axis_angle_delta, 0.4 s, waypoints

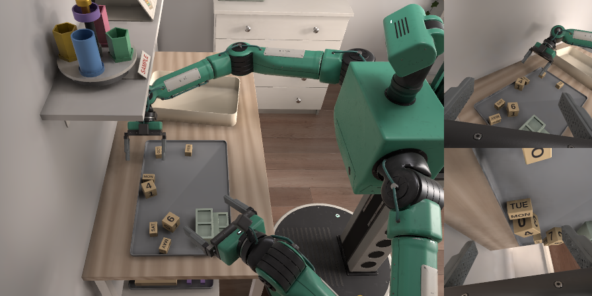R 780 -77 86, 0 71 -71, -100 0 -1, 109. L 570 309 335, 62 -72 -30, -76 -66 1, 110. Base. Camera 583 751 1060, -5 -66 -75, -100 4 4

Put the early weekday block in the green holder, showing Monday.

right position: -0.7 1.6 -3.2; rotation: 0.03 0.07 1.00 0.2; gripper: 6.2
left position: 0.0 -0.1 0.0; rotation: 0.66 -0.75 0.07 0.1
base: 0.0 0.0 0.0
